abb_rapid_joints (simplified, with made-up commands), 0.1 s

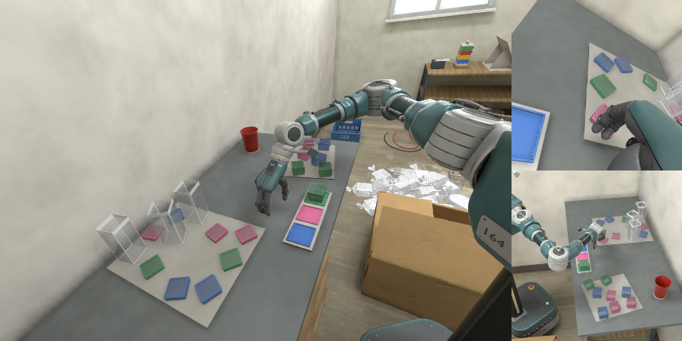R joints 107 100 -115 114 101 -51 -25, 410 -364 74, -2 4 -100, 83 56 0, 68, tips 15 5 124, 23 88 125, 6 89 125, -10 40 66, -21 39 60. Torso joints 606. Base. Camera 482 177 577, -4 -83 -56, -98 14 -13
MoveAbsJ [107.5,100.1,-114.6,114.4,101.4,-50.8,-25.0], v10, fine, tool0;
g_MoveTo 68.1;
Set_thumb [15.1,5.4,124.0];
Set_index [23.4,88.4,125.3];
Set_middle [6.1,88.7,124.8];
Set_ring [-9.9,40.0,66.0];
Set_little [-21.2,39.0,59.6];
Set_torso [606.2];
Set_base [0.0,0.0,0.0];

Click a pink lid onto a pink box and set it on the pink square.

MoveAbsJ [104.2,88.4,-116.3,110.7,91.1,-41.4,-4.9], v500, fine, tool0;
g_MoveTo 67.8;
Set_thumb [15.0,5.7,124.0];
Set_index [23.4,88.3,125.3];
Set_middle [6.1,89.1,124.8];
Set_ring [-9.9,40.0,65.6];
Set_little [-21.0,39.1,59.7];
